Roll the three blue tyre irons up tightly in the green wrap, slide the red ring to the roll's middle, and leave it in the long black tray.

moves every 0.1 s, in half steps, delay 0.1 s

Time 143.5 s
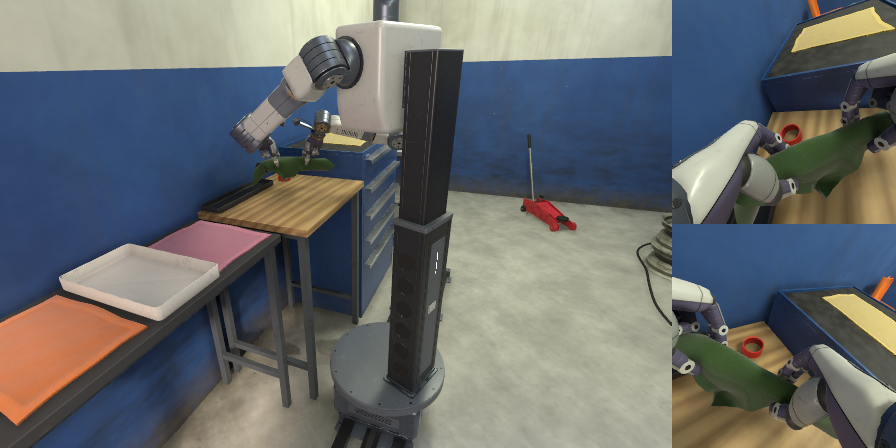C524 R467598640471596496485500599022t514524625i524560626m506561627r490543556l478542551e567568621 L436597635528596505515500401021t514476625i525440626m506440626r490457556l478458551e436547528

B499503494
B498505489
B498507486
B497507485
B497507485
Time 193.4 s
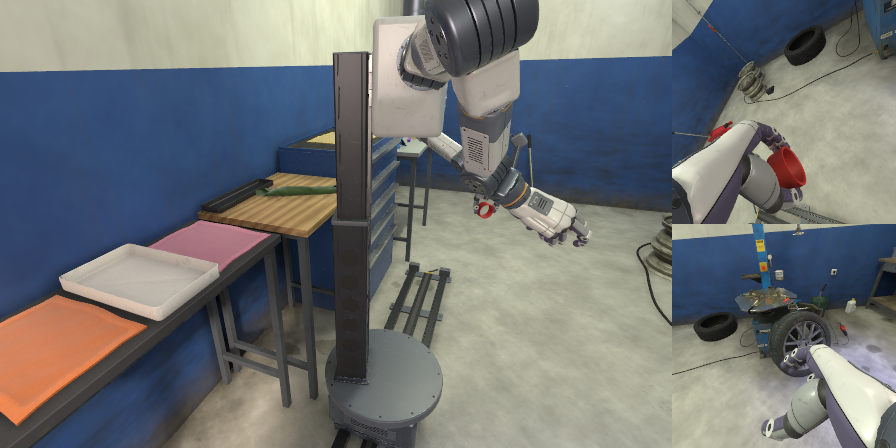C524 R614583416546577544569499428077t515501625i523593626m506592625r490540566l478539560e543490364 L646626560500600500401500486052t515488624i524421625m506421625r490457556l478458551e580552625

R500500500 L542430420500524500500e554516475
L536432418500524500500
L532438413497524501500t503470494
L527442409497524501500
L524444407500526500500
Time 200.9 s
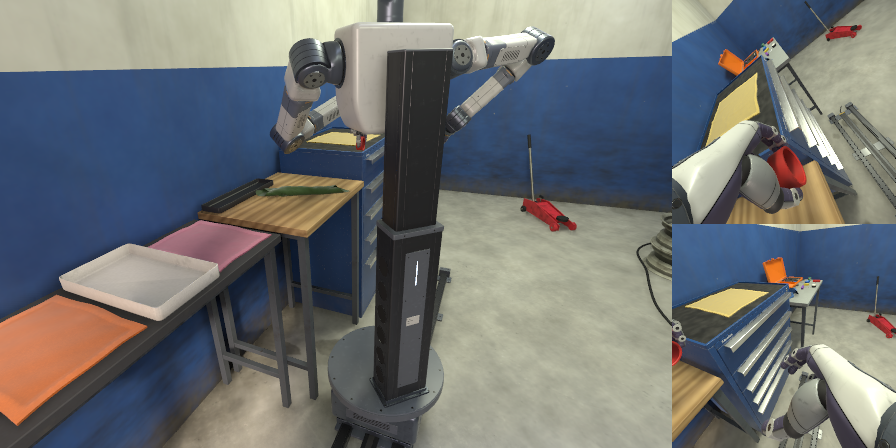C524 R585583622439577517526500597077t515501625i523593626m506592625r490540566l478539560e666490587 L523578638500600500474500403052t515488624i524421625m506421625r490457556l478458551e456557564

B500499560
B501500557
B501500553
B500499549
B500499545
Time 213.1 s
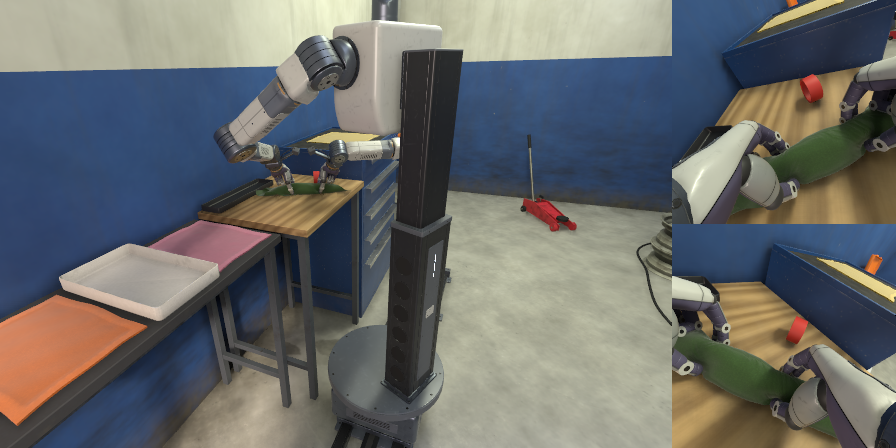C524 R484622615471596498492500600020t516528623i524563625m506563624r490541557l478541552e582574605 L452622613529596503509501400026t515478624i524439625m507435624r490459560l479460555e428550511

Rr500501499 Lt500491499
Rr500501499 Lt500489498i498507498m499505499r500499499l500500499
Rr500501499 Lt501488498i498508498m499506499
Lt501487497i498509497m499507498r500499498
Rr499501500 Lt501486497l500499499
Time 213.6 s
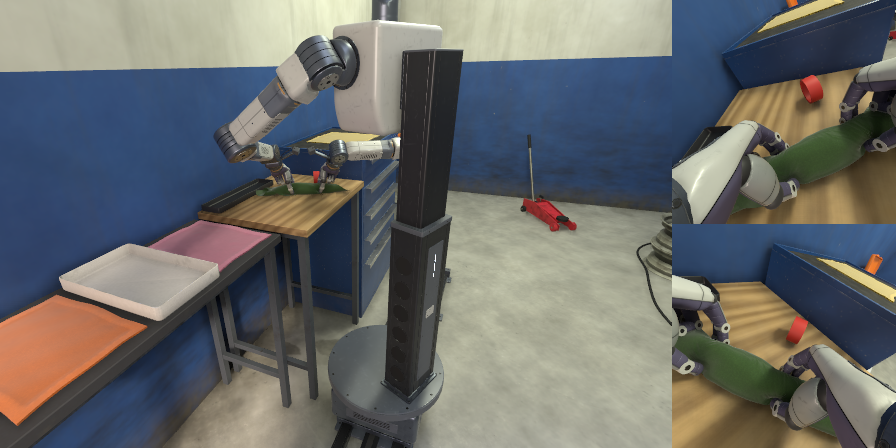C524 R484622616471596498492500600019t516529623i524563625m506562624r490542556l478542551e582574605 L452622614529596503509501400024t515477624i524440625m506436625r490458560l479460554e428550511

Ri498487497
Lt501485497i499509498m500507498
Lt501484497r499500499l500500499
Rt501517496i498487496m500492498 Lt501483496i498510497m500508498
Rt501517495 Lt501482496i497511496m499509497r500499499
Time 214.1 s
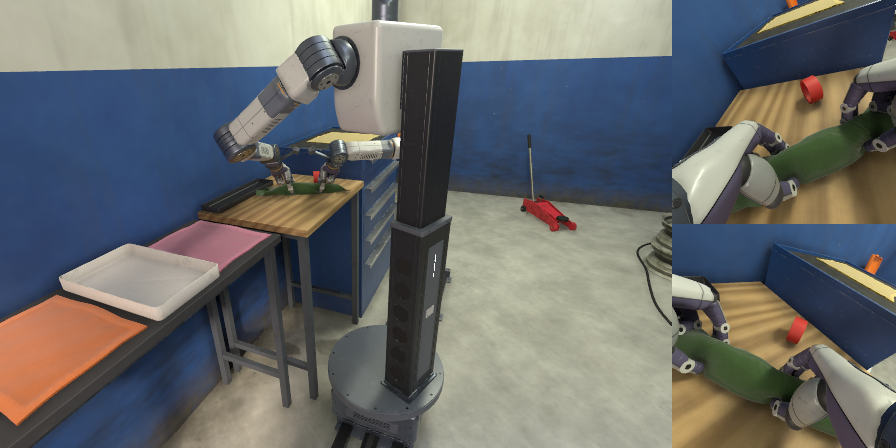C524 R484622616471596498492500600019t516529624i524563626m506562624r489543556l478542551e582574605 L452621614529596503509501400023t516476624i524440626m507436625r490458558l478459553e428550511

Rm500491497 Lt501485497i498510497m499508498
R498504499t501518495i498486496 Lt501483496m499508497
Lt501482496i498511496m500509497r500500499
Lt501481495i498512496m500510497l501500499
Rt501519494i498486495m500491497 Lt501480495
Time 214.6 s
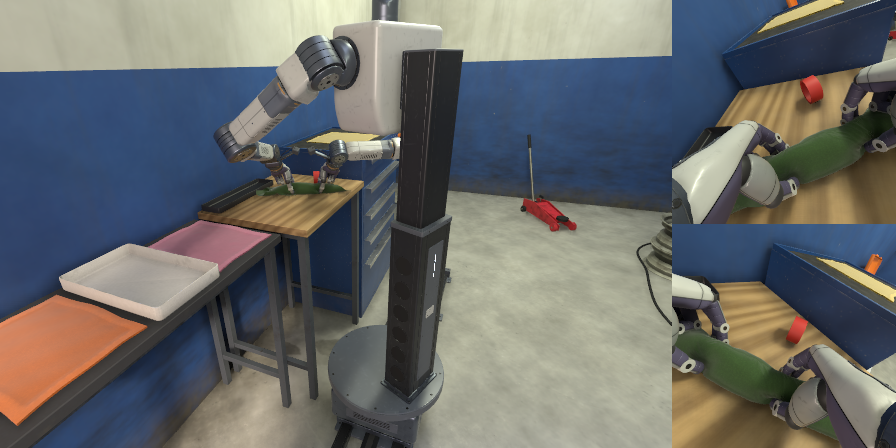C524 R484623616471596498492500600019t516528624i524562626m506561624r489543556l478542551e582574605 L452622613529596503509500400019t516475624i525441626m507440624r490457557l478459552e428550511

Rt501520494 Li497512496l500499499
Lt501481495i497513496m499508498r499499499
Rm499491497 Lt501480495
Lm499508497
Li497514496
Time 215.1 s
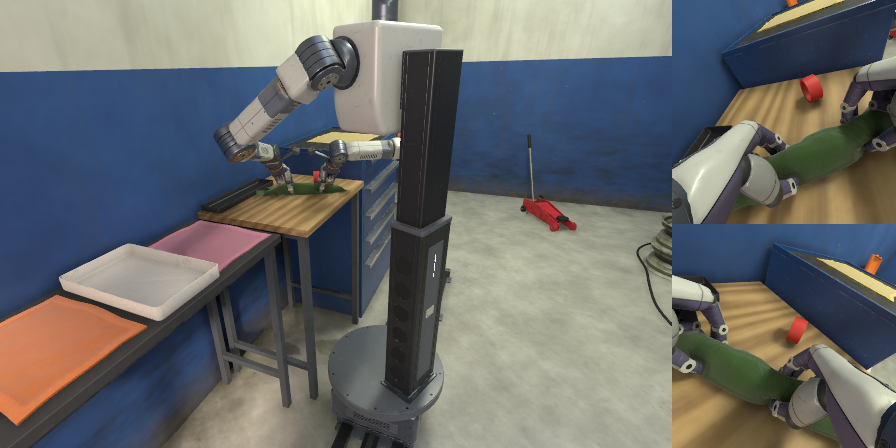C524 R484622616471596498492500600019t516528624i524561626m506561624r489543556l478542551e582574605 L452622613529596503509500400018t516475624i524441626m506441624r489457556l478458551e428550511

Lt501479494i497514495
Lm499508497
hold
hold
hold
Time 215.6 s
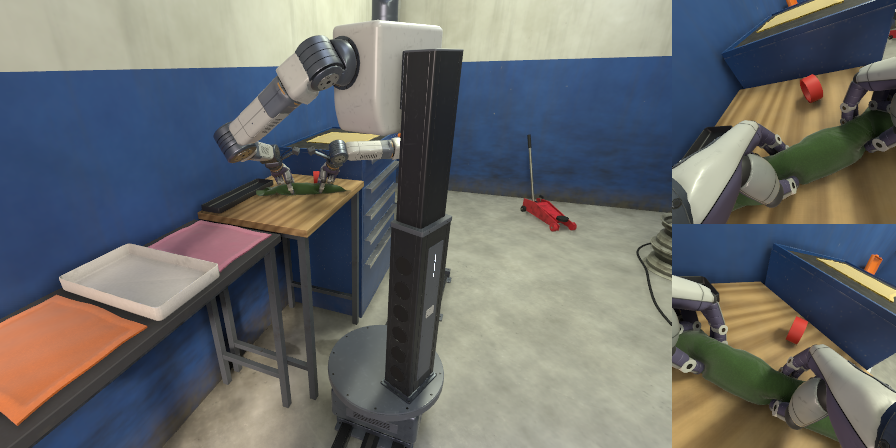C524 R484622616471596498492500600019t516527624i524561626m506561624r489543556l478542551e582574605 L452622613529596503509500400018t516475624i524442626m506441624r489457556l478458551e428550511

Lm500508497
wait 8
Ri498487496
Rt501511497i499496498m500500499r500499501l501499501 Lt500487497i499504498m500500499r500501501l501501501
Rt500491501i500515501m500517502r500498504l501499503 Lt499507501i501484501m501482502r501504504l501502505
Rt499475500i500528500m500530501r500499506l501497506 Lt499522501i500472500m500473502r501502508
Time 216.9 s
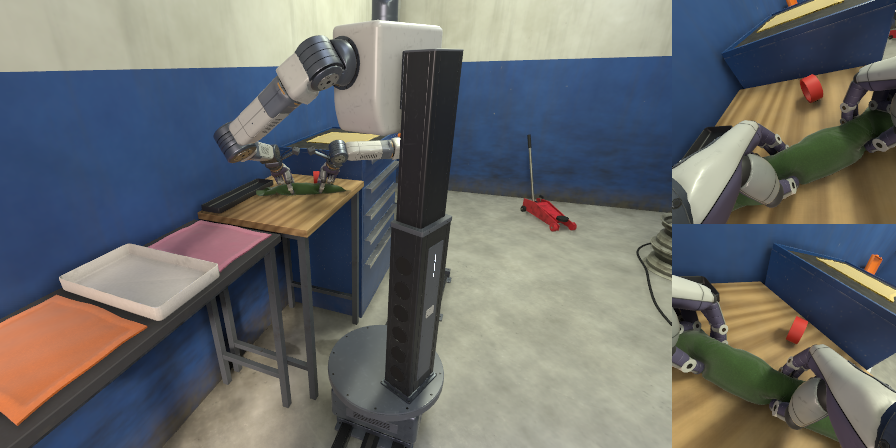C524 R484623615471596498492500600022t516528624i524565626m506565625r490542558l478541552e582574605 L452622613529596502509500400022t516474624i524438626m506436625r490458558l478459553e428550511

Rt499471500i499525500m500528501r500499505l501498506 Lt499526500i499475499m500471500r500501505
Ri499518498m500525499 Lt500519499i499480498m500475500r500500504l500500502
Rt500493500m499516499r500500502l500500502 Lt500507499m500481499r500500504l500500502
Rt500499500m499511499r500500502l500500502 Li500495500m500488499r500500504
Ri500501500r500500502 Li500499500m499492499l500500502
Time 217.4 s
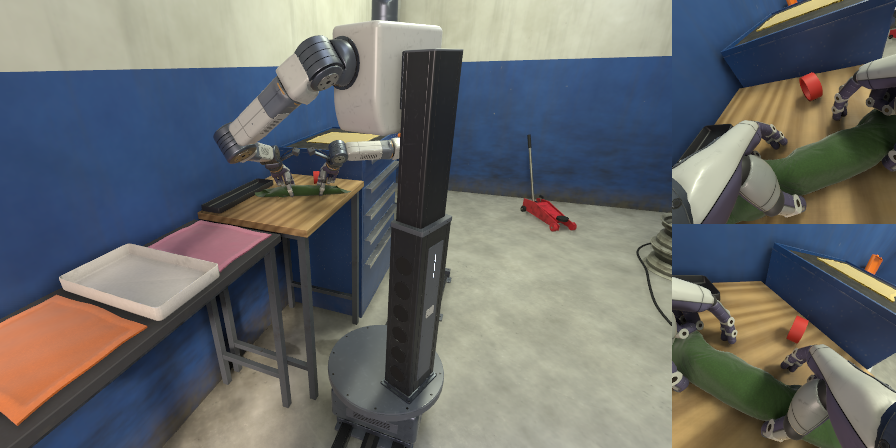C524 R484623615471596498492500600081t515500625i523593625m506599624r490541564l478539559e582575605 L452623613529596503509500400079t515499624i524407625m507403624r490460566l478460558e428550510

Rm500502500r500500502 Lm499496500
Rm500499500 Lm499499501r500500499
Rm500497500r500499501 Lm499501501r500500499l501501501
Rm500496501 Lm499503501
Rm500495501 Lm500504501
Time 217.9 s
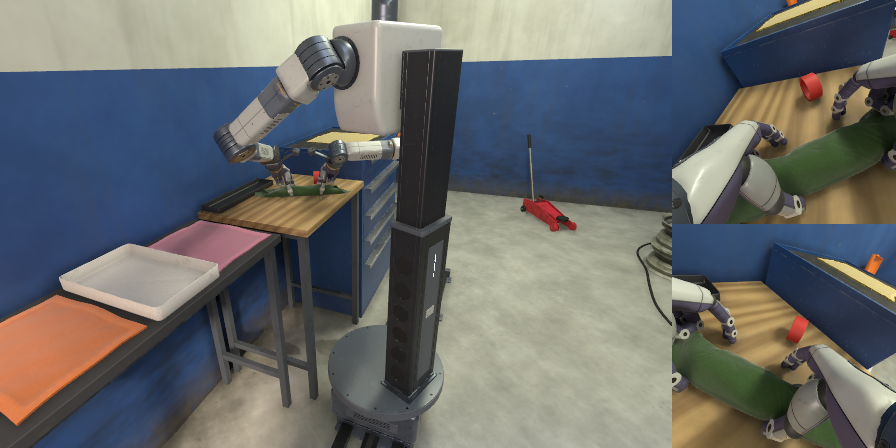C524 R484623615471596498492500600081t515500624i523593625m506599624r490540566l479539560e582574605 L452623613529596503509500400080t515499624i524408625m506401624r490460566l479461560e428550510

Rm500495501 Lm500505501
Rm500494501 Lm500506501
Rm500494501 Lm500506501
Lm499506501
Rm500495500 Lm499506501
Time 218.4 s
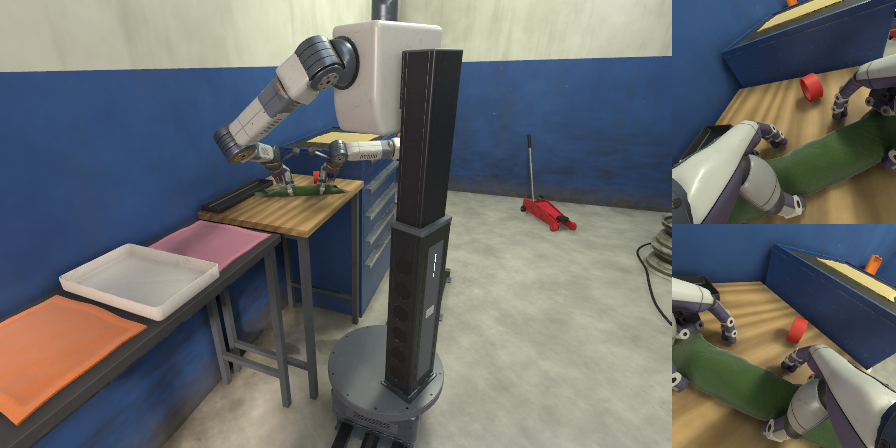C524 R484623616471596498492499600079t515500624i523593625m507594625r490540566l479539560e582574605 L452623613529596503509501400078t515499624i524408625m507404625r490460566l479461560e428550510

Lm499506501
R500500500 L499502497m499506500
R500480500m499498500e498494510 L499482497m499506500
R500456500e497492516 L499458497
R498442504m500502500e495490515 L499440502m501500500
R499444506e498492514 L502438501m501497500
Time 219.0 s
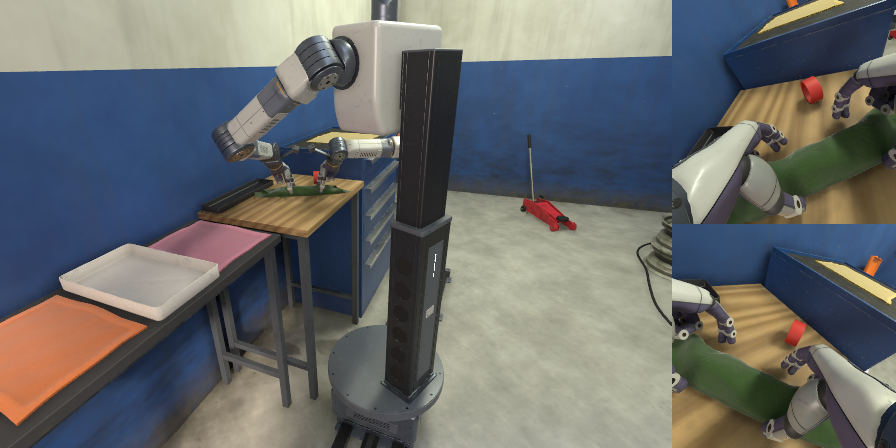C524 R484615616471596498492500600077t515500624i523593625m506591625r490540566l479539560e582573607 L452616613529596502509500400075t515499624i524408625m506411626r490460566l479461560e425548509

R501454521498500508500e511488519 L502436501
R504466537499500517500m500501500e530484521 L500442500
R508476554498500523500e547476522 L500460500
R508484563499500526500e552474522 Lm500499500
R508488568498500528500 L500500500
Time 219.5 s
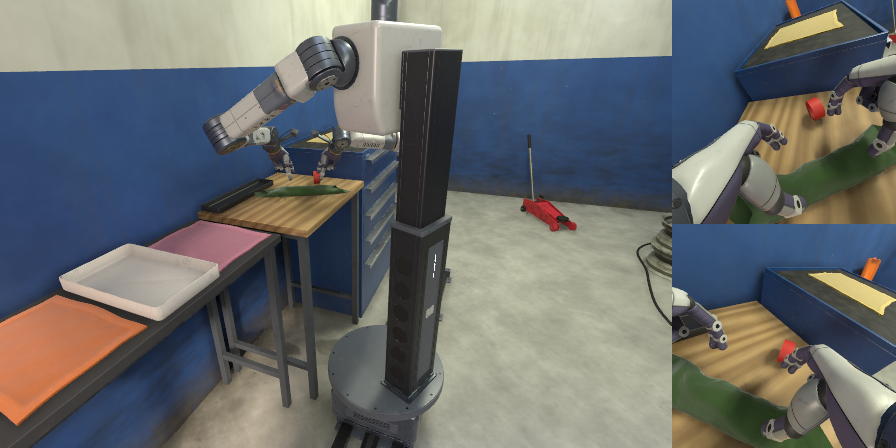C524 R484607624459591497492500600078t515500624i523593625m506593625r490540566l479539560e590568612 L452604613529596502509500400076t515499624i524408625m506408626r490460566l479461560e422543508

R507488570497500530500
R506488567497500530500
R505492564498500528500
R498500552500500520500 L500500500
R491508538
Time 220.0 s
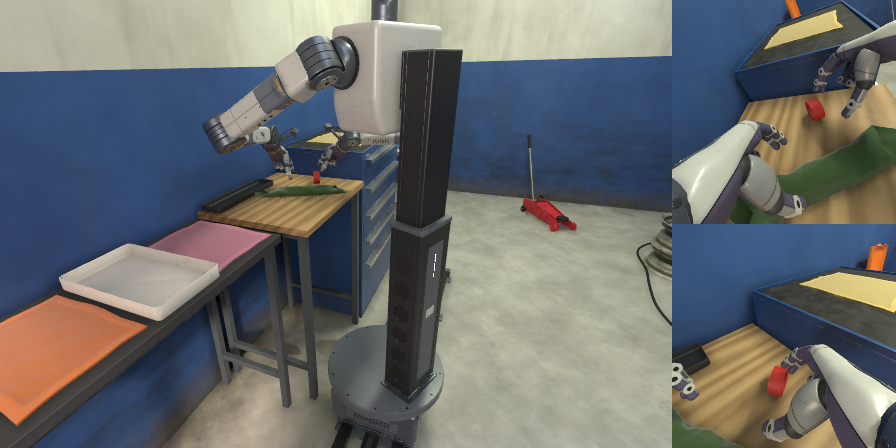C524 R484604643437578495491500600078t515500624i523593625m506593625r490540566l479539560e600563615 L452604613529596502509500400076t515499624i524408625m506408626r490460566l479461560e422543508

R485514526
R484516521
R489512515
Re493496506
hold
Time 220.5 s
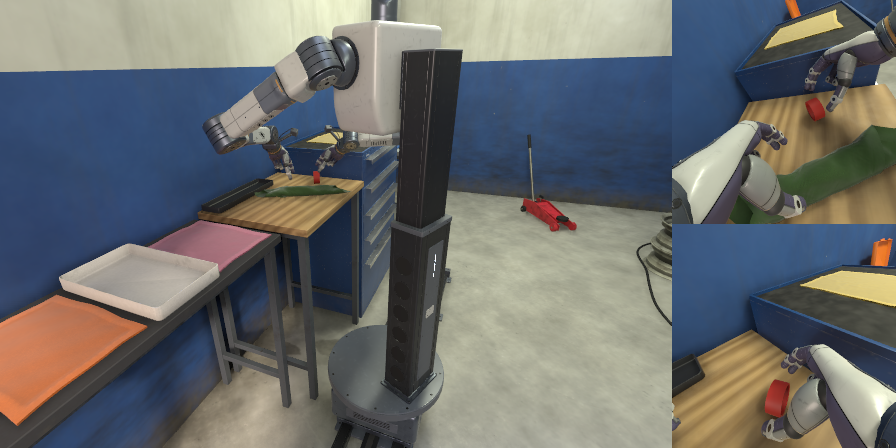C524 R481607647437577495491500600078t515500624i523593625m506593625r490540566l479539560e597563616 L452604613529596502509500400076t515499624i524408625m506408626r490460566l479461560e422543508

hold
R496512503
R491524505
R489530506
R490530506
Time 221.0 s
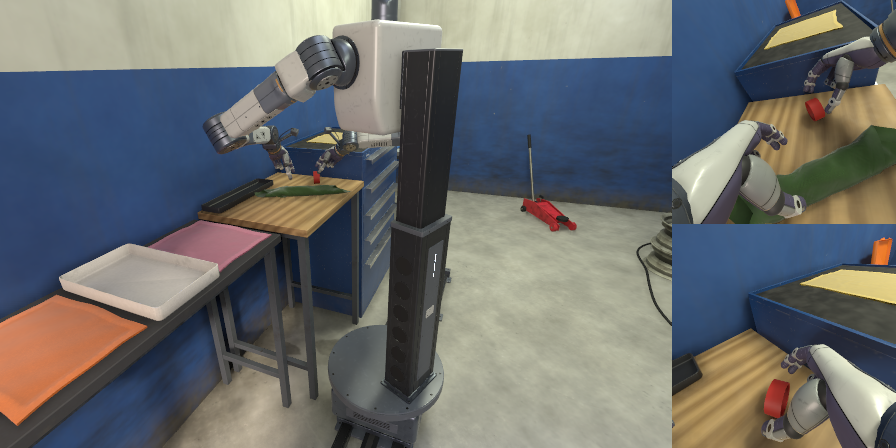C524 R480610648437577495491500600078t515500624i523593625m506593625r490540566l479539560e595565615 L452604613529596502509500400076t515499624i524408625m506408626r490460566l479461560e422543508

R493528506
R495526502
R495524497
R496522498
R498514499
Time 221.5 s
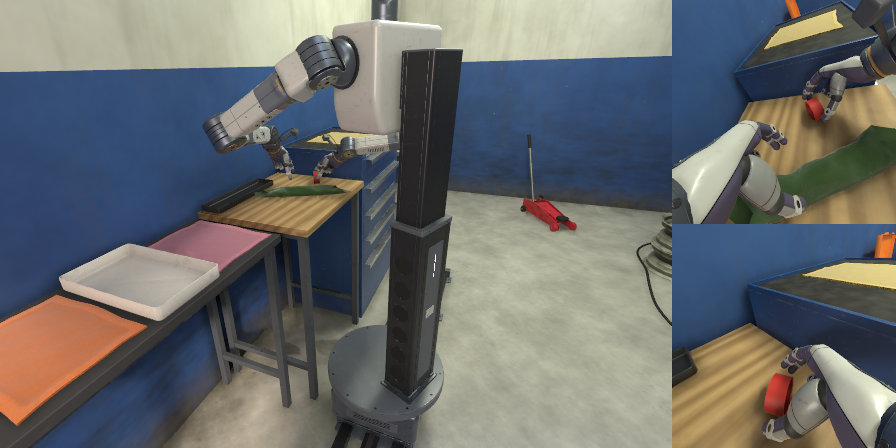C524 R478618649437577495491500600078t515500624i523593625m506593625r490540566l479539560e592567613 L452604613529596502509500400076t515499624i524408625m506408626r490460566l479461560e422543508

hold
R500502500
hold
R500500500t500506500i500494500m500494500 Lt500503500i500497500m500497500
Rt500512500i500487500m500488500
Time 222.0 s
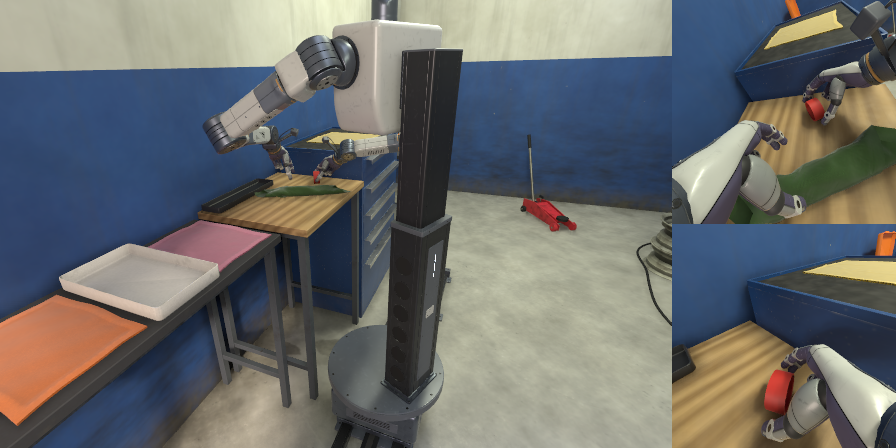C524 R478618649437577495492500600075t515502624i523592625m506592625r490540566l479539560e592568613 L452604613529596502509500400078t515500624i524407625m506407626r490460566l479461560e422543508

Rt500512500i500488500m500488500
Rt500510500i500495500m500494500
Rt500498500i500495500m500495500
Rt500505500i500497500m500497500
Rt501517498i499491499m500492498r500501498l500500498
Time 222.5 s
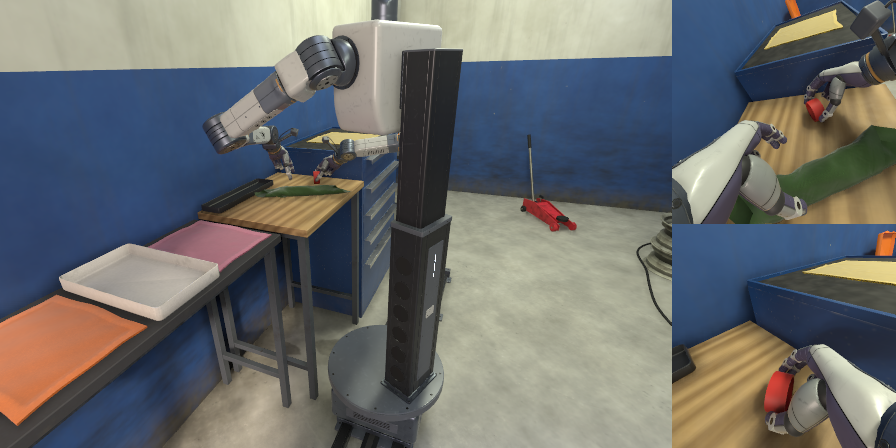C524 R478618649437577495492500600056t515510625i524580625m506581625r490540566l479539560e592568613 L452604613529596502509500400082t514502624i524405625m506405626r490460566l479461560e422543508

Rt502531494i499488498m500488497r500500497l501500497
Rt503532493i499486498m500486496
Rt503533492i499483497m499484496r500500497l501501497
Rt502531493r500500497
Rt502528495i499485498m500485497l500500498
Rt501525495i499486498m500487497r500501497l500500498
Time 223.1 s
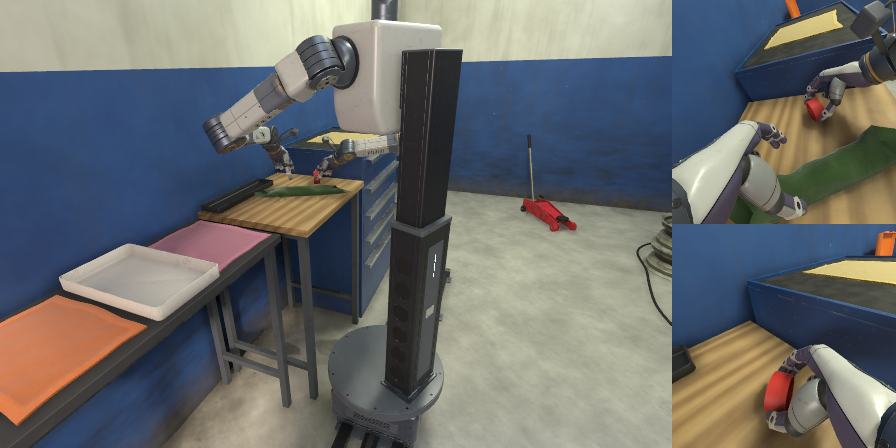C524 R478618649437577495492500600052t515513624i523580625m506580625r490540561l479540555e592568613 L452604613529596502509500400082t514502624i524405625m506405626r490460566l479461560e422543508

Rt501522497i499488499m500489498l500500498
Rt501519497i499490499m500490498r500501497l500501498
Rt501517498i499491499m500491498r500501497l500501498
Rt501516498m500492498
Rt501517498m499491498r500501499l500501499
Rt501521497i500490499m499490498r500501499l500501499
Rt501523497i499489499m500489498
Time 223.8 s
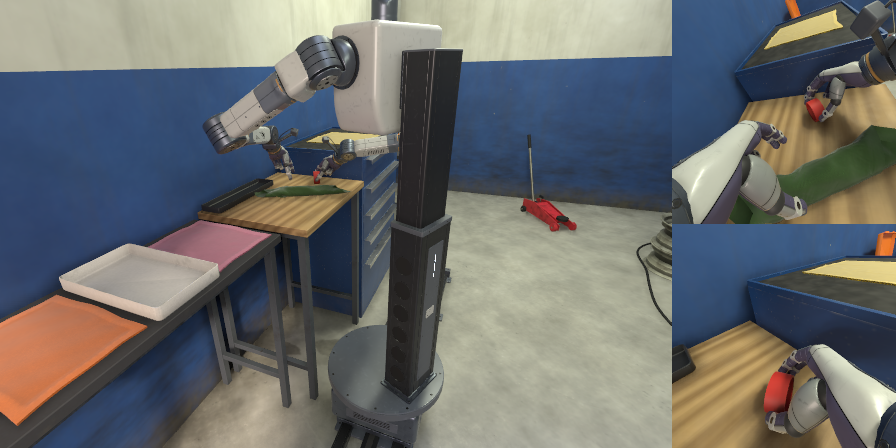C524 R478618649437577495492500600053t515512624i524579625m506580625r490542556l478542551e592568613 L452604613529596502509500400082t514502624i524405625m506405626r490460566l479461560e422543508

R500498500t501523496r500501499
R502488501
R504476502e509488513
R509472500e513486515
R518478500
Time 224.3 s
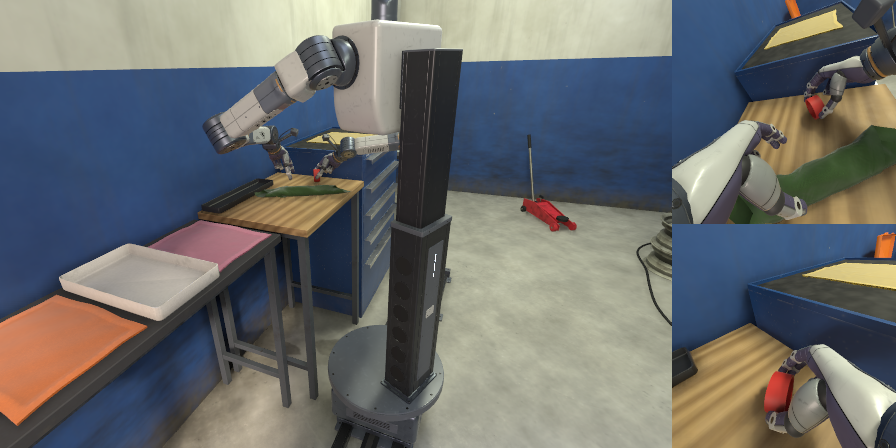C524 R479614649437577495492500600053t515512624i523580626m507580625r490543556l478542551e593566615 L452604613529596502509500400082t514502624i524405625m506405626r490460566l479461560e422543508

R535488496t502521497
R552496493
R563500492
R566500491
R566502491
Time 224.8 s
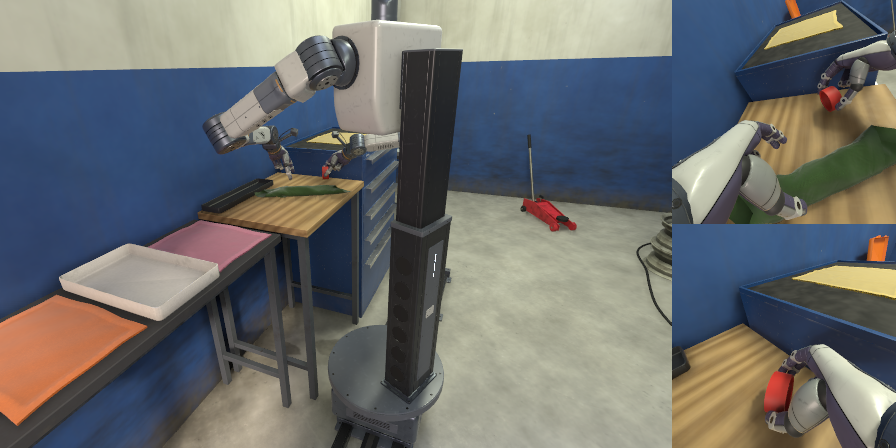C524 R492613647437577495492500600053t515512624i523580626m507580625r490543556l478542551e606561614 L452604613529596502509500400082t515502624i524405625m506405626r490460566l479461560e422543508

R565502493e556468498
R563502492e555464500
R563502492 L504500500
R563502492 L529502500
R565502493 L556506502
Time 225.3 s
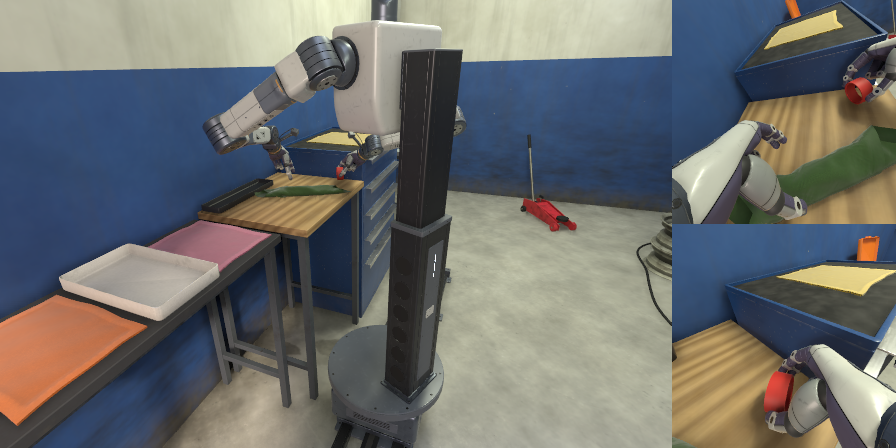C524 R509613645437577495492500600053t515512624i523580626m507580625r490543556l478542551e620552612 L454604613529596502509500400082t514502624i524405625m506405626r490460566l479461560e423544508

R566502491 L572508501
R561502493 L574510502
R537500496 L572510501501500503500e520518518
L572508501e524520520
R500500500 L570508502
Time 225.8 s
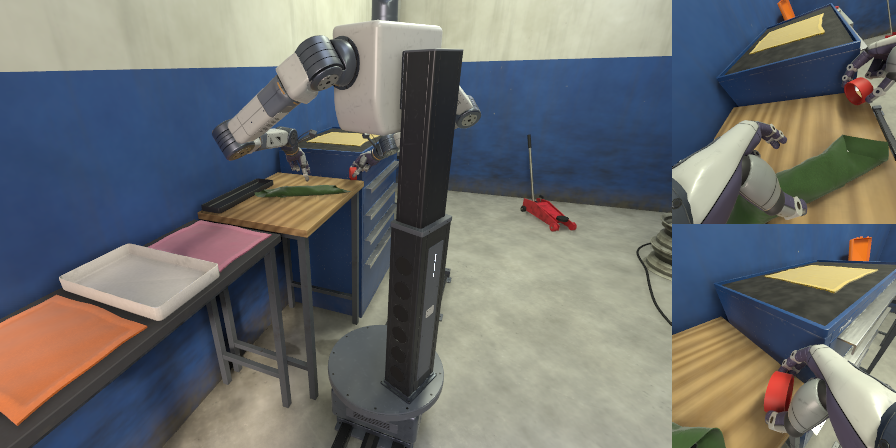C524 R521613644437577495491500600053t515512624i523580626m507580625r490543556l478542551e629545610 L473606613528596503509500400082t515502624i524405625m506405626r490460566l479461560e428549512

L570508502499500502500
L570510502
L572508501
L572508501
L572508501
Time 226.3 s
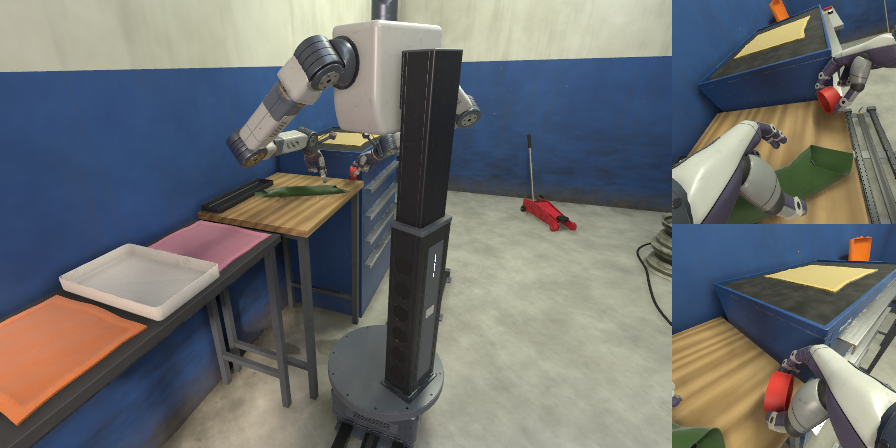C524 R521613644437577495492500600053t515512624i523580626m507580625r490543556l478542551e629545610 L493609614527596502509500400082t515502624i524405625m506405626r490460566l479461560e437557517

L572510503499500502500
L568508501
L541504502
hold
hold
